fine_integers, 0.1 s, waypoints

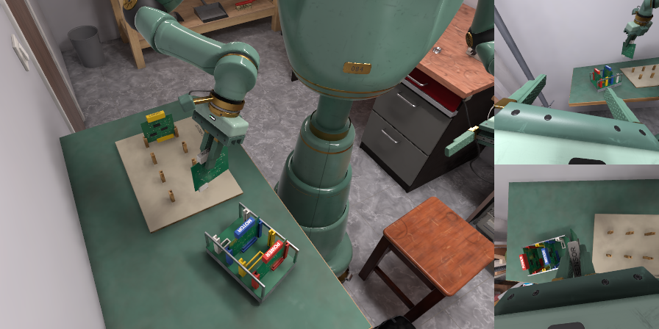R 357 -306 264, 34 -28 -90, -64 -77 0, 13. L 341 229 322, 61 -78 -15, -76 -53 -37, 110. Base. Camera 820 -164 810, -64 -8 -76, -12 99 0
35704,-30639,26424,27439,-9943,6323,1325,34127,22869,32217,17290,-12933,17898,11000,0,0,0

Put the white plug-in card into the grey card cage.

40415,-26370,26040,27493,-9871,6402,24,34111,22939,32300,17275,-12925,17905,11000,3,5,-1
